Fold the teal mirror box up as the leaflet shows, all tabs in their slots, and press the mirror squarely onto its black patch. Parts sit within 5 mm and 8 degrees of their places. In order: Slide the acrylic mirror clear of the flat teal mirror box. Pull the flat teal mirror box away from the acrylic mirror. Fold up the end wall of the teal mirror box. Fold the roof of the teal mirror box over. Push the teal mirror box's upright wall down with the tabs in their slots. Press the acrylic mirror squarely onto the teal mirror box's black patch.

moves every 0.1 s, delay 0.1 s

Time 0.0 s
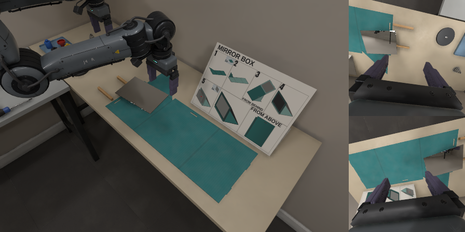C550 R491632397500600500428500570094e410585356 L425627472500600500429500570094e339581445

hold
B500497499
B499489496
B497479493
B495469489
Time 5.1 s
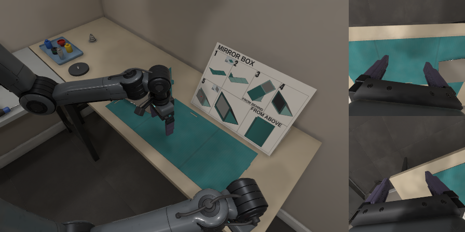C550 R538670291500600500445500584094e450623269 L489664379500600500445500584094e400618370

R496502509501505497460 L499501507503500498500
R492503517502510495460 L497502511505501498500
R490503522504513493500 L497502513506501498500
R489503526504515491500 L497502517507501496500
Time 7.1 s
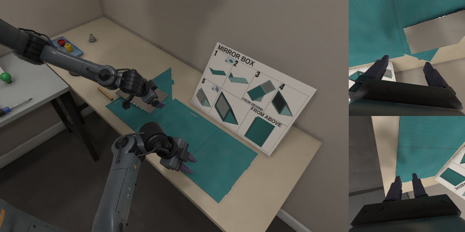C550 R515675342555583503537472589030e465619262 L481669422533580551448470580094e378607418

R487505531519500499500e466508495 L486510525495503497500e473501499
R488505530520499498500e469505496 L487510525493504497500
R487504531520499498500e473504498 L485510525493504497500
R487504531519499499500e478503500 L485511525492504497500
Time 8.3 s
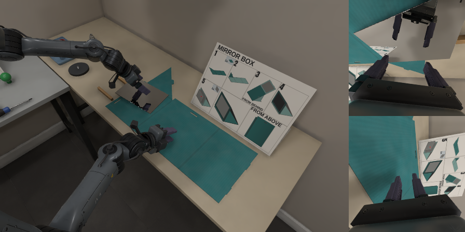C550 R499681380560552561535415539030e439624267 L465681452548585523458498591094e357605419

hold
hold
R500500499
R500501499 L500501500
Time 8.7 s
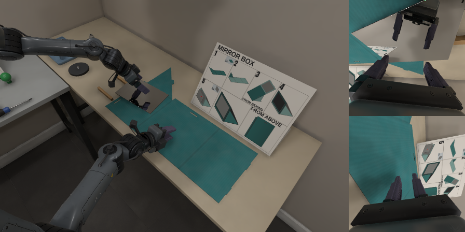C550 R499681382560550563534413537030e439624268 L464681453548585522458500591094e357605420

R500505500 L500504500501500501500
R500509501 L500509501502500502500
R500513501 L500514501503500503500
R500515500 L500516500503500503500
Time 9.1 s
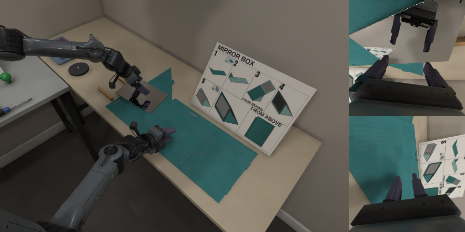C550 R499684382560550563534413537030e439624269 L464684453546585524458497591094e358605419

R499513498 L500513497
R499508495 L498508495501500501500
R496504486 L495504487
R493504474e497501476 L493504476500501501500
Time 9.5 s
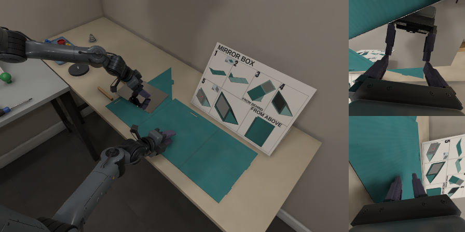C550 R499687381560549563534413536029e439624270 L464688452545585527458494591094e360607418

R490504465499501501500e495500470 L491504467
R489504462e493498467 L490504464500501501500
R489504463 L490504465500501501500
R490504466499501500500 L490504467
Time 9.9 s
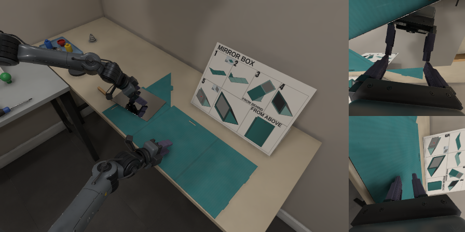C550 R495687368560549563534413535029e436623258 L461688439545586526459494591094e354608415

R492504474 L492505475499501499500
R494504482 L494507485498501498500
L498504494497500498500
R499504495 L499505498497500498500
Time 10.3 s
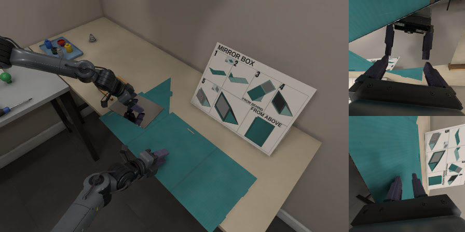C550 R492688359561549563534413535029e433622249 L459690430547585523460498592094e350608413

hold
hold
R498501495
R496499494499500500500 L499504498
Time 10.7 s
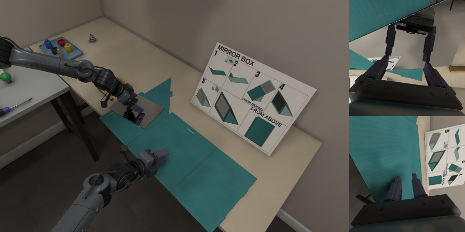C550 R492687359561549563534413535029e433622248 L459690430549585521460500592094e349608412

R490497489501501498500
R483494485504501496500
R475497481507501494500
R470500477509502491500e482495487
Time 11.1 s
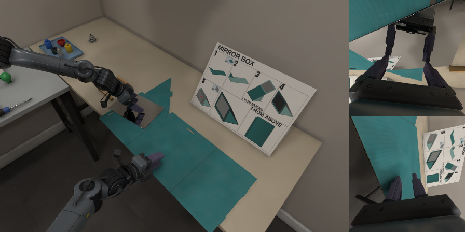C550 R487686354563544564531410531030e430621244 L459690430549585521460500592094e349608412

R469502476510502490500e482495493
R474505478510501489500e482497501
R484510484511501488500
R494515491512501488500
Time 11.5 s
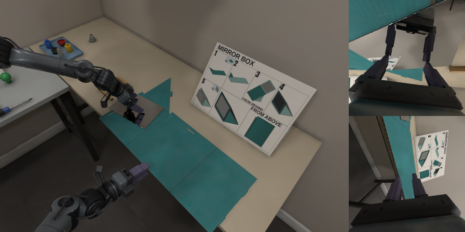C550 R474688344570523568517403516030e422619241 L459690430549585521460500592094e349608412

R503514499510500489500
R509511504508500492500
R513506509505500495500
R514502513503500497500
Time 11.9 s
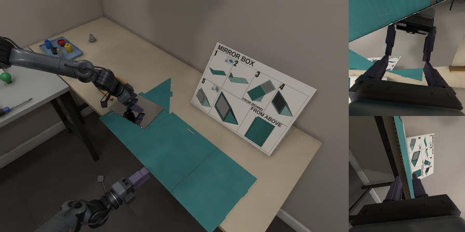C550 R476693344572503569502400502030e420621256 L459690430549585521460500592094e349608412

R513500511
R509500507
R504501502
R501500500500500499500
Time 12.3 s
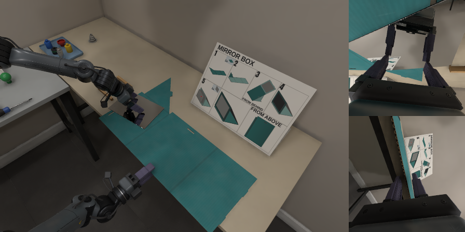C550 R481693349572500569500400500030e423622263 L459690430549585521460500592094e349608412

R500500499
hold
hold
R500500499500500501470
hold
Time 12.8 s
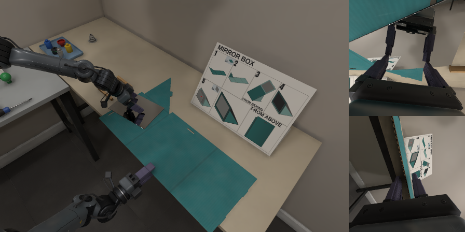C550 R481693349572500569500400500030e424623264 L459690430549585521460500592094e349608412

hold
hold
hold
hold
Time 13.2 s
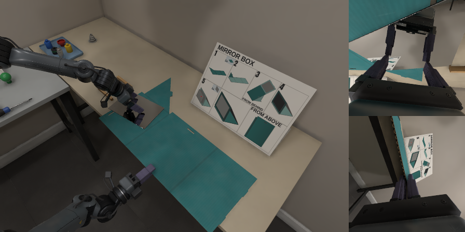C550 R481693349572500569500400500003e424623263 L459690430549585521460500592094e349608412

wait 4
R500501499500500500500
hold
R501500497 L498504498
R502500494
R505500486 L496504496
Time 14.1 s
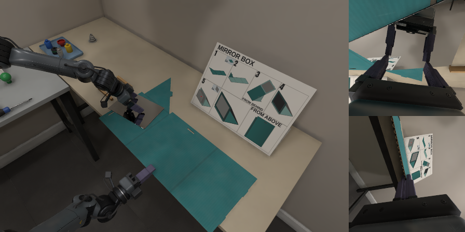C550 R481693349572500569500400500002e424623263 L459690430549585521460500592094e349608412

R508500477500500500500 L495504495
R511500471500500500500 L493505493
R512500469500500500500 L492505492
R513500468 L489505491
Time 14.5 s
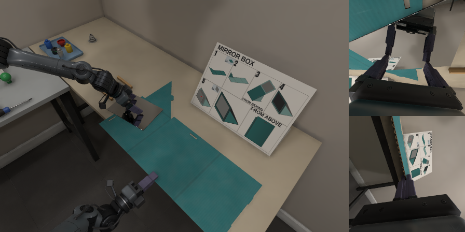C550 R485693340571500570500400500002e425622256 L457690428549584521460500592094e348608412

R513500467 L487505489500501501500
R513500467500501500500e507497480 L486505487
R513500468 L485506486
R514500468500501500500 L485506486
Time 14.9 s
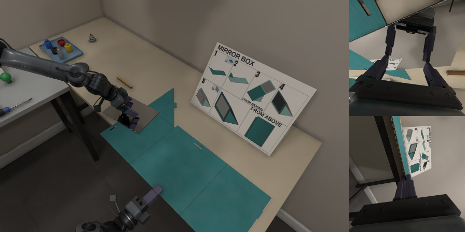C550 R490693327570500571500400500002e428621246 L452690423549584521461500592094e343607411

R514500467500501500500 L485506487500501501500
R514500467 L487506488e493496501
R515500469 L488506490
R518500471 L490506491
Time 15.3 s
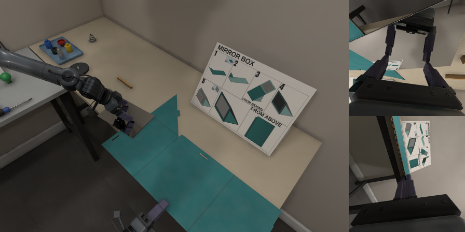C550 R495693315569500572500400500002e430619238 L448690418550584520461501592094e339605411

R521500472 L491506493
R522500473 L493506494
R522500476 L494506496
R519500480
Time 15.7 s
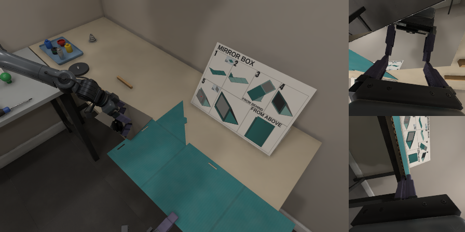C550 R503693304569500572500400500002e433618234 L446691415550584520461501592094e337605410

R514500486 L496505498
R507500492500501500500
hold
hold
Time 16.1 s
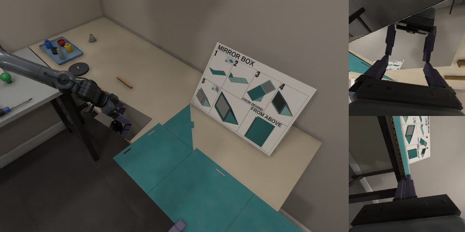C550 R508693299570500571500400500002e435617232 L445691415550584521462500592094e337604410

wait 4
R498500499
hold
hold
hold
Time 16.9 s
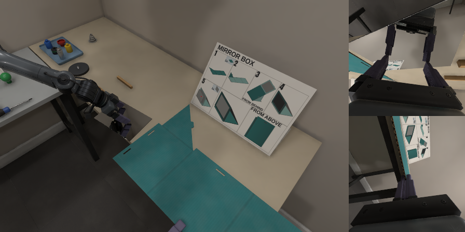C550 R508693299570500571500400500002e435617232 L445691415550584521462500592094e337604410

R500497500 L498501499
R500493500 L500498499499500501462
R500487499 L507493500496502499500
R500481499e503491482 L517487502493503497500
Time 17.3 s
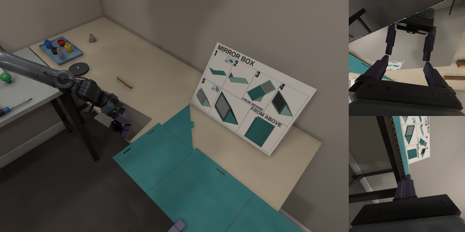C550 R508691299570501571501400500002e435616230 L445690414549585519462501592094e337604410

R501479500 L525487505489504496500
R501480500 L532489505486506496500
R501485500 L534489505485506495500
R500490501 L535489505484506495500
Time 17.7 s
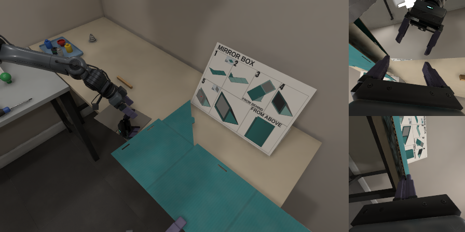C550 R508682299570501571501400500002e436612222 L457685416555583501469519593081e343605413

L534492504485506495500
L535494503485506495500
L535498500486506495500
L536501499487506495500
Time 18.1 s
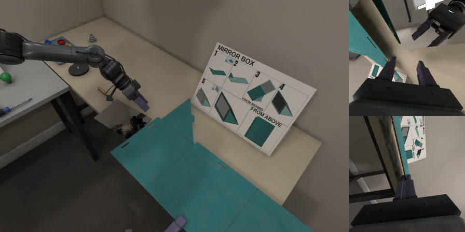C550 R508681299570500572500400500002e436611220 L472682418561576477480543588056e358607417

L535503498487506496500
L535502498487505496500
L534502499488504496500
L530503498489504496500
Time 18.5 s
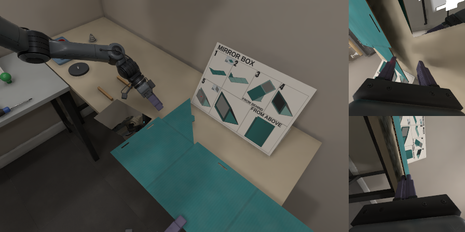C550 R508681299570500572500400500002e436611220 L488683417563565458491561579056e380607418

L521502498492504497500e551480503
L512501500495502499500e535483503
L504501503
hold
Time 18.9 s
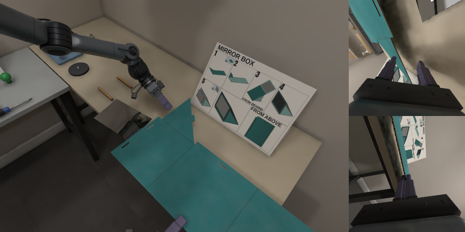C550 R508681299570500572500400500002e436611220 L497683416563557448497569572056e402599419

hold
hold
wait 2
R501499500 L500501500
hold
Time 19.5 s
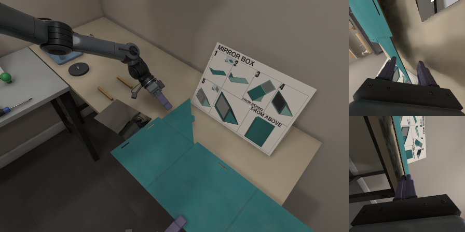C550 R508681299570500572500400500002e436611220 L496683417563557448496569572056e403599419

hold
hold
R500500500 L503500497
L507500493499500499500
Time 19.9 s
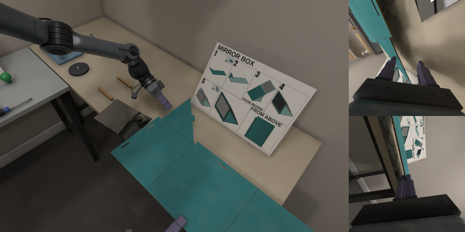C550 R508681299570500572500400500002e437611220 L496683417563558448496569572056e403599419

L512500488498500499500
L516500484499501500490
R501500500 L516500485502502498500
R500502500 L512500488505504496500
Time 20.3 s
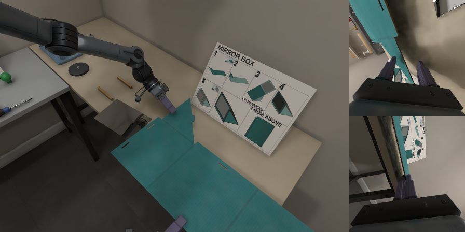C550 R509681299570500572500400500002e437611220 L502683411563556447498570571056e408598416

R499505500 L506501493508507494500
R499507501 L503501498511509491500
R500509501 L501500499512510490500
R500510501 L498500498512511490500
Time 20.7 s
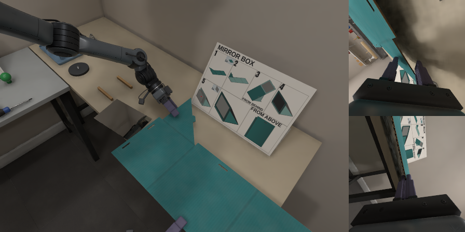C550 R509683299570500571500400500002e436612222 L505684408564556447514559579046e410598414

R499510501 L498500497512511490500
R500510501 L499500497512511491500
R500510502 L498500496513511491500
R500510502 L498500496513511490500
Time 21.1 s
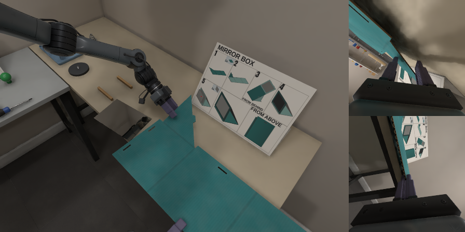C550 R509688299571500571500400500002e436614226 L504684408563557447534540585047e407598416

R499509502 L497501495512511490500
R499508502500499499500 L497501494513511490500
R500501503497499496500 L497500493513511490500
R499493504494498494500 L496499493512512490500
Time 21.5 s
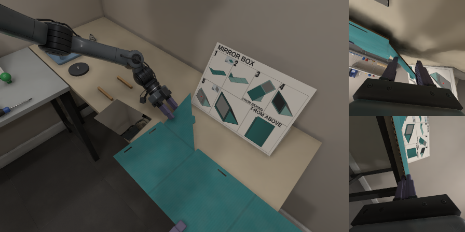C550 R509692298571500571498400501002e436617231 L503683407564557449552517584047e402599418

R498484504491498491500 L495497491512512490500
R497478505488498488500 L496496491512512490500
R494475506487498486500 L495496491512512490500
R494475507487498486500 L496494492512511490500
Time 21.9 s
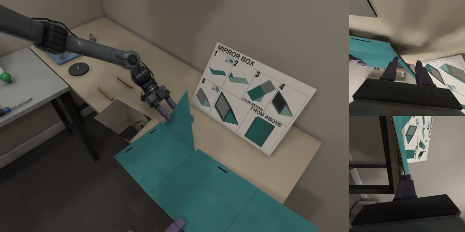C550 R508684300571500570484403517002e437614225 L501682404564557448566494574047e397600421

R493476509487498486500e513488481 L494495492512511490500
R491476510487498486500 L494496491512512490500
R490477511486498486500 L494496490512512491500
R489478512487498486500 L495496490512512491500
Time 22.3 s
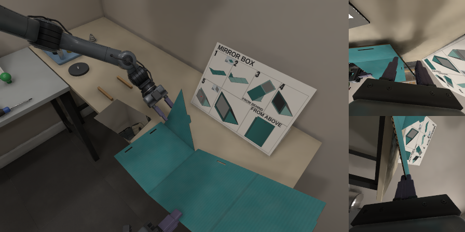C550 R505674302571500570465414536002e440609217 L498680402564557448575470559046e391599424

R488480513487498486500 L494497490512512490500
R486481514487498486500 L494498490512512490500
R485482515486498486500 L494499491512511490500
R485484515486498486500 L494498492512511490500
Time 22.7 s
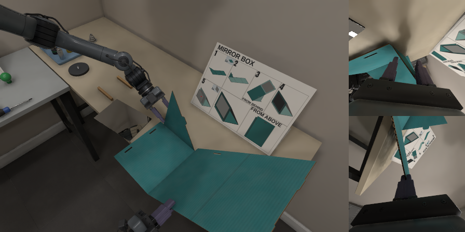C550 R500665308571500571448432551002e442606213 L496678399563557448577449539046e388598427

R485486515487499487500 L493499492512511491500
R484487516487499487500 L494499493511510492500
R483488517486499486500 L496499494508507494500
R485491514488500488500 L498500496505504496500
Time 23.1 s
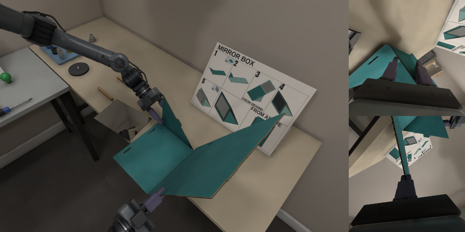C550 R493659314570500572436456563002e444605212 L493678396563558448574435517046e385597429

R492496508 L499500499502502498500
L499500500
hold
R500499500
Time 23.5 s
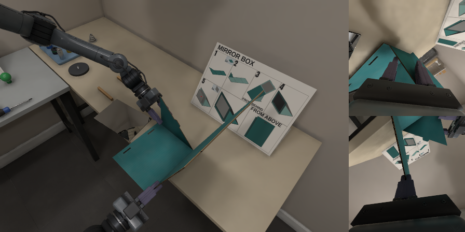C550 R490657317570500572433466566002e443605213 L493678395563557448572432513046e384596429

R499499501499500499500
R497498504497500496500
R491496510492500492500
R486494515488500488500
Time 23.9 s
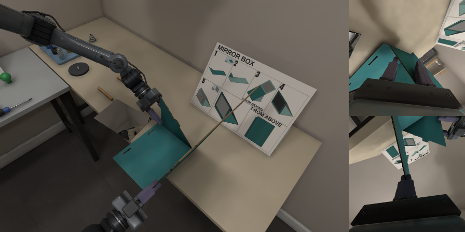C550 R489656318570500572431471567002e443606213 L493678395563557448572432514046e384596429

R482496517487500487500
R482498518487500487500
R482500518487500486500
R483501518487500486500
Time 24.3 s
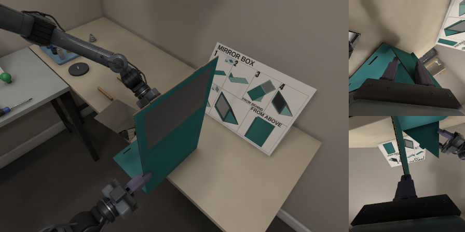C550 R481655326570500572428499570002e441609216 L493678395563557448572432514046e384596429

R483503518486500487500
R482504518486500487500
R482507517487500487500
R483508517487500487500
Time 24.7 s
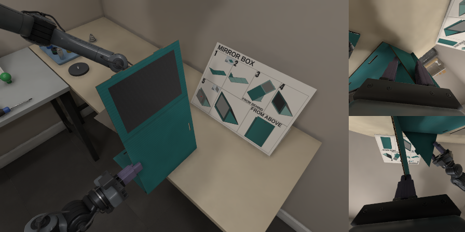C550 R473656334570500571431528567002e437613223 L493678395563557448572432514046e384596429

R484509516487500487500
R486510514488500489500
R490508510491500492500 L500500499
R495505506495500495500
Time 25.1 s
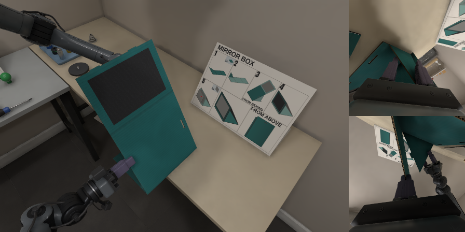C550 R466660340570500571439552560002e433616231 L493678395563558448573432513046e384596429

R498502503
hold
hold
L500500500
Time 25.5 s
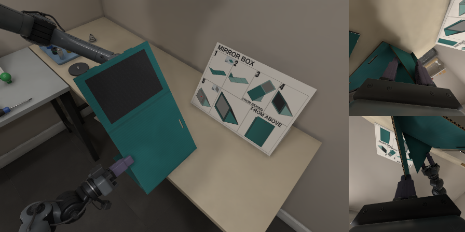C550 R465661341570500571441555559002e432617233 L493678395563557448572432514046e384596429

R501500501499499499500
R500501502e505501502 L500500501
R498503502498500498500
R495505504496500496500
R494506506495500495500 L499500501
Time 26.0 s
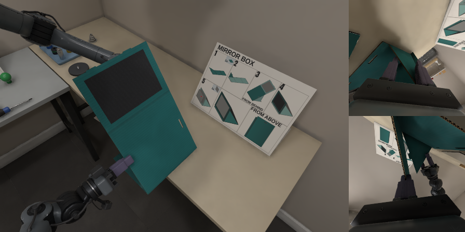C550 R465661341570500572441557557002e432618234 L493678395563557448572432514046e384596429

R494506506494500495500 L499500501500500500500
R495506505494500495500
R497505504496500496500 L501500500500500500500
R498504502497500498500 L501500500
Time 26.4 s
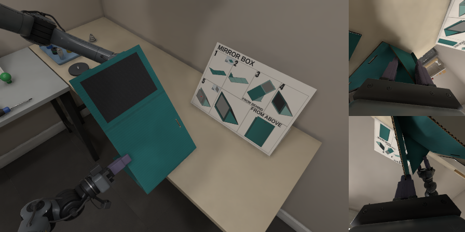C550 R462664344570500572446566552002e431619237 L492678396563557448573433514046e384596429

hold
hold
R500500500499501500500
hold
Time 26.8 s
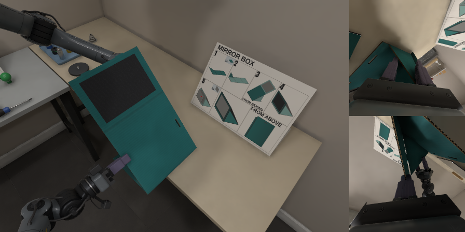C550 R462665345570500572448569551002e430619238 L493678396563558448573433514046e385596429

L499499501500500500510
L496499504
L491499509
L483500517
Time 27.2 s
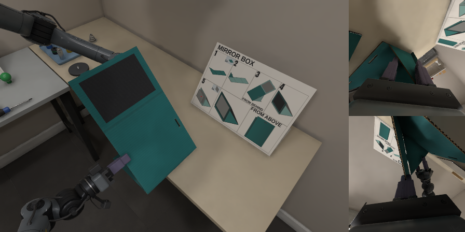C550 R462665345569500572448569551002e430619238 L492677396563557447573433514046e384596429

L476497521499499499460
R499500501500500500500 L473487521497498497460
L474475518495496495460
L474464516493494493460
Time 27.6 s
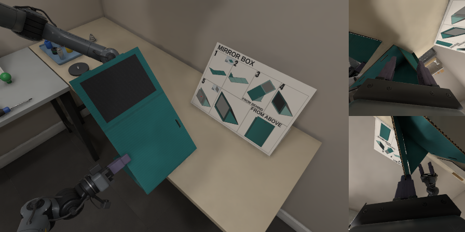C550 R462665345570500571448569551002e430619239 L483675404565555448571432516056e375593433

L473458514491493491460
L473454513491493490469
L474453512491493491500
L474452511493494493500
